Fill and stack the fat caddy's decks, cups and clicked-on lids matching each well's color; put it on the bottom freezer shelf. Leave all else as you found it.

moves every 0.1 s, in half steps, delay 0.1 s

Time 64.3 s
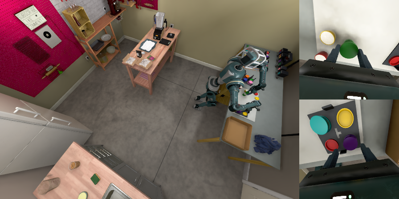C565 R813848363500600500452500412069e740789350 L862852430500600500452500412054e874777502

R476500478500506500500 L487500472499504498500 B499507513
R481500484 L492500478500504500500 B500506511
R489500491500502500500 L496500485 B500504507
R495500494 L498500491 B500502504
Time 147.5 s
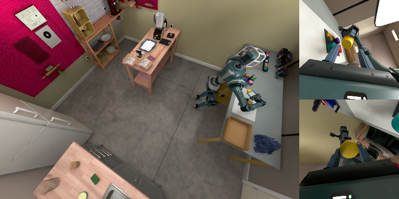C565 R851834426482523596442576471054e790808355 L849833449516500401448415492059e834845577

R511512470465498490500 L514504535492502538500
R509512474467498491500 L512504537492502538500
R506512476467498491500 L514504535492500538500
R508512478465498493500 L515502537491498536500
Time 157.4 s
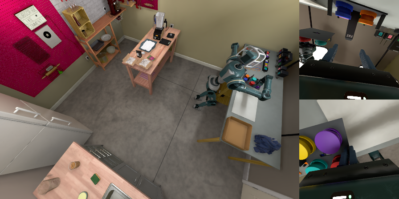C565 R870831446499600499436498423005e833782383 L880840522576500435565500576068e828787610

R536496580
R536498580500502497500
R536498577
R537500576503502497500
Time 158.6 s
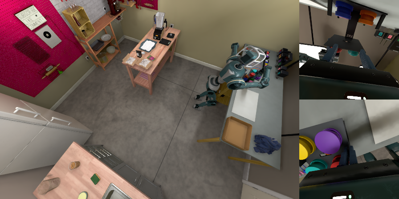C565 R889834486500600499433499426005e847782425 L880840522576500435565500576068e828787610

hold
hold
hold
R503504500505498496500
R504510502
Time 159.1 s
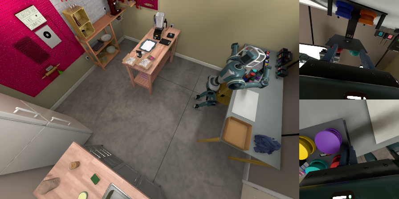C565 R889834486500600499433499426005e847783425 L880840522576500435565500576068e828787610

R504514502505500496500
R501516502
R500516500
R500514500
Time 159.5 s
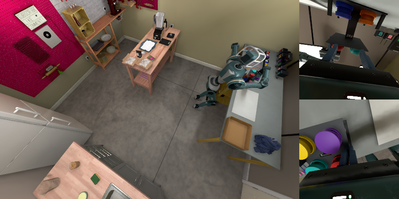C565 R890837486501600501434502425005e847784424 L880840522576500435565500576068e828787610

hold
hold
hold
hold
R501514502
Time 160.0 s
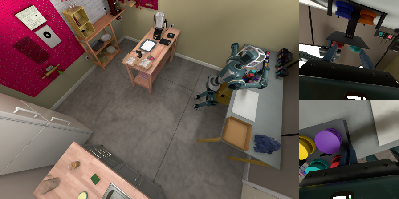C565 R890840486501600501434502425005e847786424 L880840522576500435565500576068e828787610

R501532502
R500546500
R500546500
R500546500
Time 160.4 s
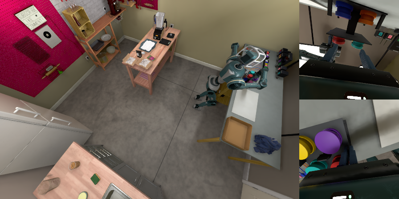C565 R890846486501600501434502425005e847789424 L880840522576500435565500576068e828787610

R501542502
R501534502
R500526500500500500515
R500514500
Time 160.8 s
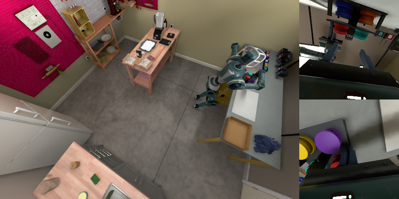C565 R890855486501600501434501425005e847794425 L880840522576500435565500576068e828787610

hold
hold
R500498500
R500486500
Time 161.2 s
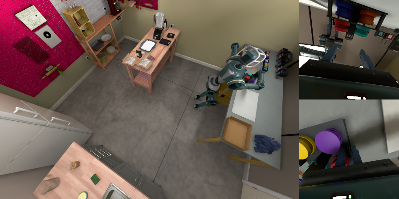C565 R890857486501600501434501425020e847795425 L880840522576500435565500576068e828787610

R500468500
R500448500
R499434498
R498428501
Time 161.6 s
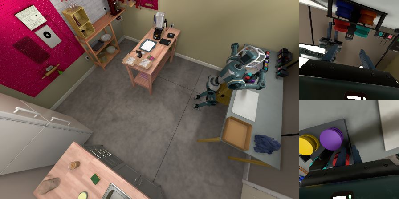C565 R890851486501600501434502425020e847791425 L880840522576500435565500576068e828787610

R500432500
R500446500
R500464500
R500482500
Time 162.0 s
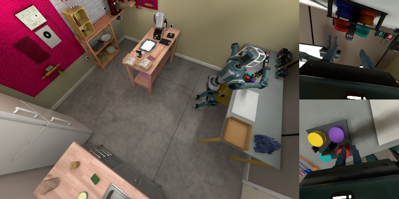C565 R890837486501600501434502425020e847784424 L880840522576500435565500576068e828787610

hold
hold
R498502491514504501500 L515502487
R493504482527510501500 L534506472498502501500
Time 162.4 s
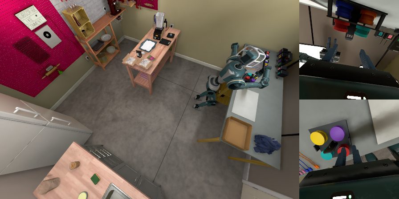C565 R890834486501600501434502425020e847783425 L880840522576500435565500576068e828787610

R493504477534514503500 L551510458
R493502477537514503500 L560512450500504500500
R493502477537514503500 L558510451
R493502477537514503500 L551506455
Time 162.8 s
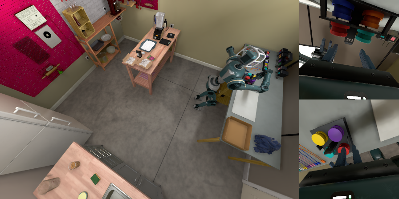C565 R889835482501597523427517433020e845789409 L889842514575499434566500575068e819807610

R493500477537514503500 L543504458
R493498477537516503500 L542502462
R493498477535516504500 L535502468
R495498475535516507500 L528502474500502500460
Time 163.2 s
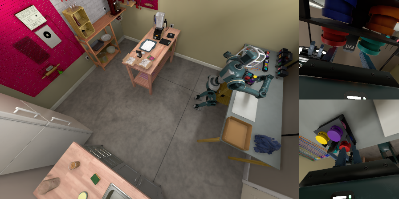C565 R887835477504588548420532448020e839797393 L899843505575500434566500575068e820824603

R495496475535516507500 L516502484500502500460
R495494475535516507500 L505500493500500500460
R495492475536516506500 L500500500500500500460
R497490474536516506500 L500500500500500500460
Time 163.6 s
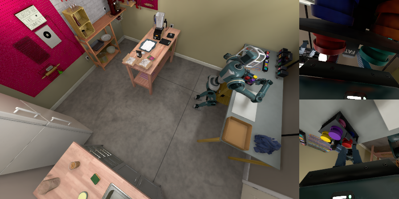C565 R886834472507573568414539467020e830807383 L903844501575500433567500575044e822829600

R497488474534516506500 L500500500500500500490
R497488474534516506536 L500500500500500500490
R498486473534518506500 L500500500500500500490
R498484473534518506500 L500496500
